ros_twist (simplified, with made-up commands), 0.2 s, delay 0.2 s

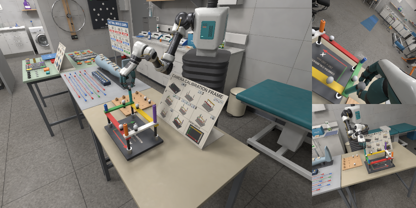R 516 -349 1045, 1 -1 -100, 87 -50 1, 14, tips 15 32 124, 23 61 126, 5 60 125, -10 43 56, -22 42 51. Base. Camera 1278 182 1466, -77 -37 -52, -41 91 -4

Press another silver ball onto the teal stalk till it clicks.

twist: {linear: {x: -0.003, y: -0.001, z: -0.009}, angular: {x: 0.00, y: 0.00, z: 0.00}}
gripper: {position: 0.000}
thumb: {thumb_x: 0.000, thumb_y: 0.000, thumb_z: 0.000}
index: {index_x: 0.000, index_y: 0.000, index_z: 0.000}
middle: {middle_x: 0.000, middle_y: 0.000, middle_z: 0.000}
ring: {ring_x: 0.000, ring_y: 0.000, ring_z: 0.000}
little: {little_x: 0.000, little_y: 0.000, little_z: 0.000}
cmd_vel: {linear: {x: 0.000, y: 0.000}, angular: {z: 0.00}}
